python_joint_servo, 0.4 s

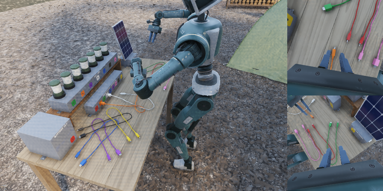R joints 91 83 -89 114 108 -69 -37, 416 -310 227, 20 43 -88, 91 -42 0, 26. L joints 54 38 -73 110 67 -71 -17, 402 58 59, 5 -38 -92, -99 -12 -1, 30. Torso joints 419. Base. Camera -7 1156 813, 27 -75 -61, -95 -30 -5
right.servo_j([1.595, 1.455, -1.545, 1.987, 1.887, -1.209, -0.651])
right.gripper.move(0.026)
left.servo_j([0.936, 0.669, -1.283, 1.925, 1.175, -1.240, -0.293])
left.gripper.move(0.030)
torso.move(0.419)
base.move(0.000, 0.000, 0.000)

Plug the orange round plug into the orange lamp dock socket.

left.servo_j([0.910, 0.660, -1.297, 1.887, 1.152, -1.212, -0.309])
